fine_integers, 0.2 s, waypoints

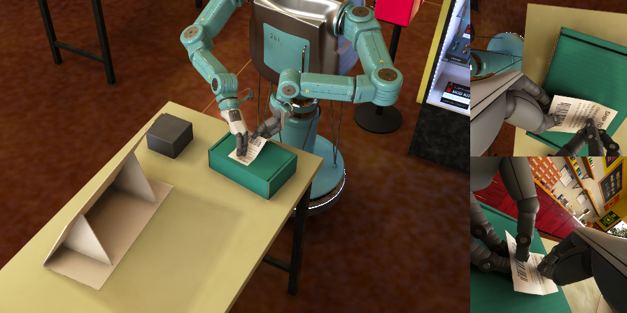R 610 149 93, 20 24 -95, 59 74 32, 0, tips 13 47 122, 22 49 125, 3 48 124. L 539 156 110, 66 -46 -59, 61 -13 78, 1, tips 15 -38 124, 21 -53 125, 4 -53 126. Base. Camera 1659 935 1385, -56 -43 -71, -61 79 -1
61025,14856,9308,9878,28300,4568,0,1321,4739,12208,2185,4915,12518,342,4832,12398,53897,15610,10993,18334,12671,3985,81,1479,-3756,12415,2063,-5342,12531,425,-5333,12560,0,0,0

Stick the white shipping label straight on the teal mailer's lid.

61123,14704,8585,9940,28339,4450,0,1820,6584,11306,1926,3366,11718,443,4228,12096,53800,15656,11342,18342,12676,3964,1539,1479,-2902,12417,2062,-6447,12479,425,-6390,12510,6,-5,-3
